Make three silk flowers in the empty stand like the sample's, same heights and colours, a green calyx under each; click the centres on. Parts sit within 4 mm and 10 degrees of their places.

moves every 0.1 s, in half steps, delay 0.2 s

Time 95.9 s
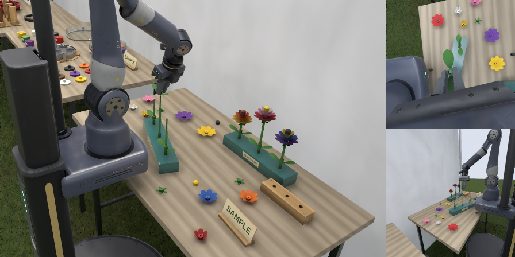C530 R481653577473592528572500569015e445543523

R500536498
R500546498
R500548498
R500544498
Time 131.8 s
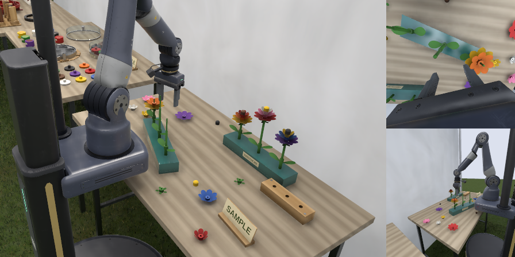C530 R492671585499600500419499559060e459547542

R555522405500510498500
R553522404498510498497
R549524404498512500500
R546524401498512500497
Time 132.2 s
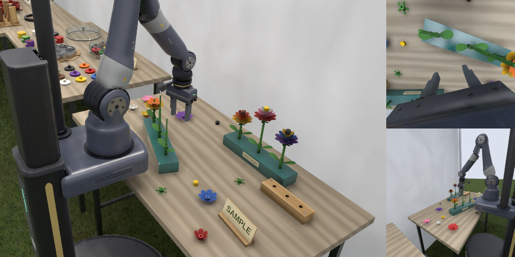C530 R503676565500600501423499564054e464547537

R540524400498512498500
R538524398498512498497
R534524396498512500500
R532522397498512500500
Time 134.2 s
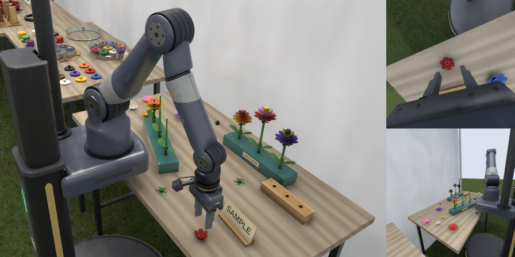C530 R520702459499600501451499587048e491567482

R500500500
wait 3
R499498504
hold
hold
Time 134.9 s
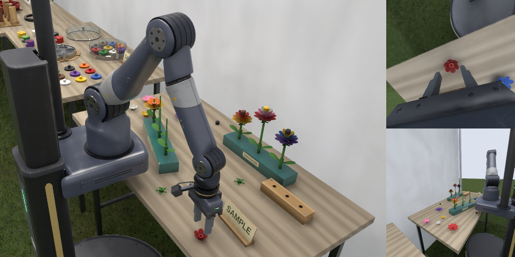C530 R520703458499600500450500587048e491568482

R498500502
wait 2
R498516502
R498534502
R498538500
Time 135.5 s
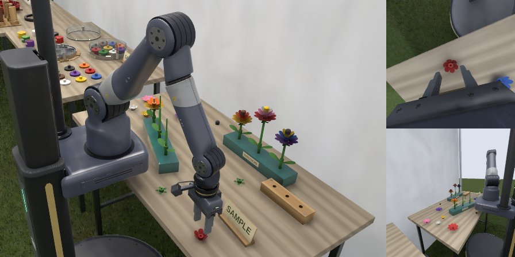C530 R520703458500600500450500587048e492569481

R500530500
R500522502500500498500
R500514502
R498508500
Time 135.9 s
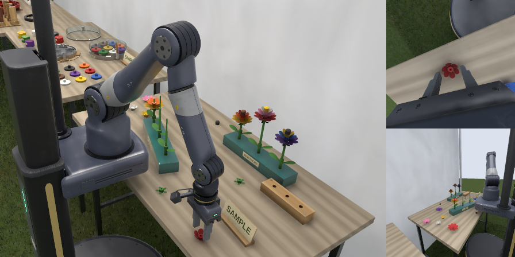C530 R519711458500600500450499587048e496573478

R498504500
hold
hold
R500500500500500500497
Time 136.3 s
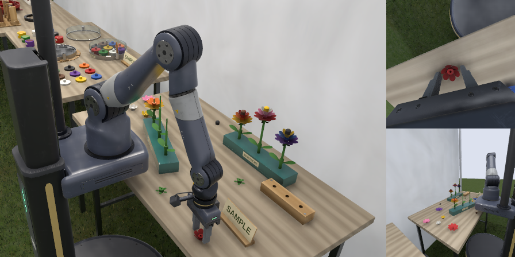C530 R519712458500600501450500587048e496574478

hold
R500500502500500500497
hold
R500498502500500500497
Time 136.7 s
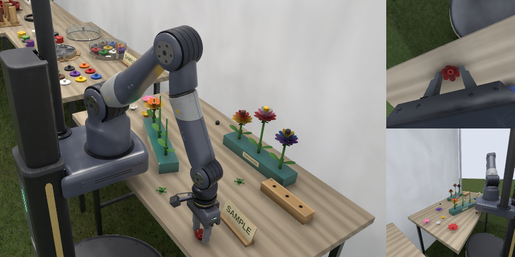C530 R519713458500600501450500587042e496574478

hold
R500500500500500500497
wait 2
R498498500
hold
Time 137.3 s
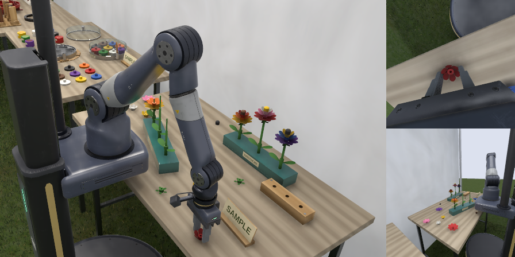C530 R519713458500600501450499587040e496575478

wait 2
R499478504
R498456512
R493446539
R489448569
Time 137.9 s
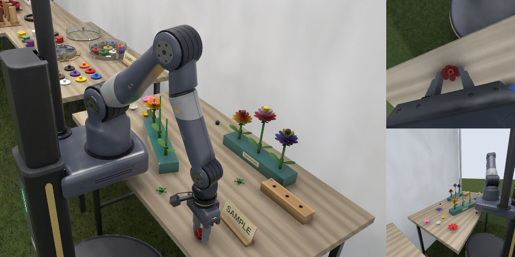C530 R519709459500600501450500587040e494571480

R486454591
R482458601
R480462604500498500500
R480464606
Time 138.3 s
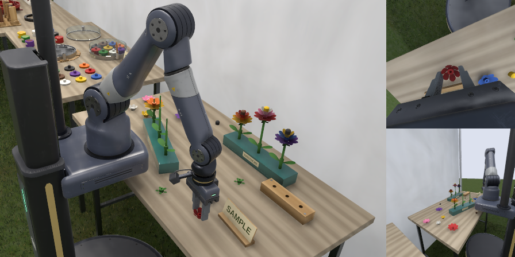C530 R517699474500600500450500587040e489561494

R480468606502496500500
R478470606502494500500
R476470606502494500500
R476472606502494500500
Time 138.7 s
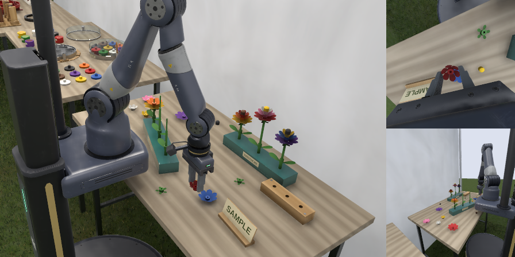C530 R514691497500600500448500586040e483553510

R475474608502494500500
R476474606502494500500
R473474607502492500500
R471476607502492500500
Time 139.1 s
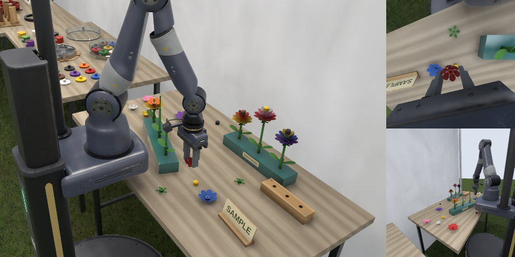C530 R510685520500600499444501583040e474548522

R470476605502492500500
R470476605502492502500
R469476607502492502500
R469478607502492500500
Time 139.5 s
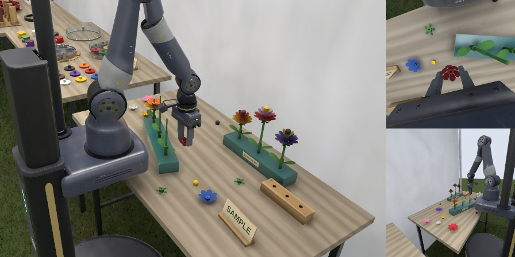C530 R504680543501600499440501580040e465546531

R467478609504492501500
R465478606502492502500
R464480604502492502500
R461480606502494500500
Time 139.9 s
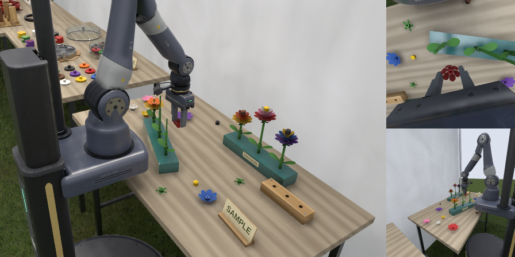C530 R498675566501600499435501576040e460546537

R460480604502494500500
R457480605502492502500
R456482601502494502500
R455482597502494502500
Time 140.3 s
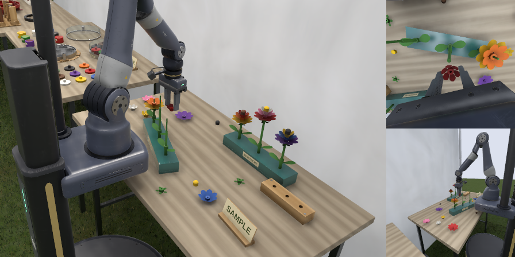C530 R490671589501600499431501573040e458548545

R461486577
R470490557502498500500
R484494532502498500500
hold
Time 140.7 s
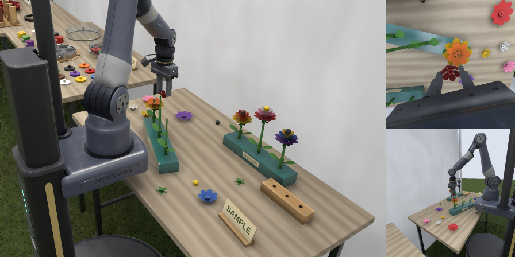C530 R482667608500600500429500570040e456550553

hold
hold
hold
hold
